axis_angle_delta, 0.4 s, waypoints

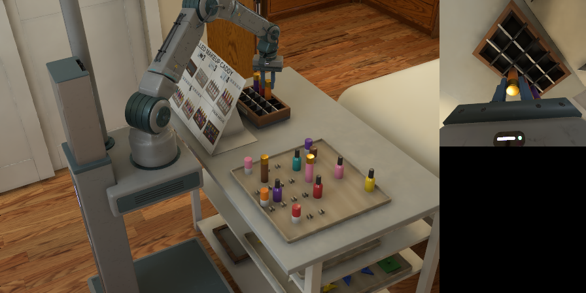R 615 254 107, 0 0 -100, -77 63 0, 25. Camera -311 -1345 1161, 33 74 -59, 90 -44 -5

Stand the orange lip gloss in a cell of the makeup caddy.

position: 0.0 0.0 -0.3; rotation: 0.56 -0.72 -0.41 0.1; gripper: 0.0
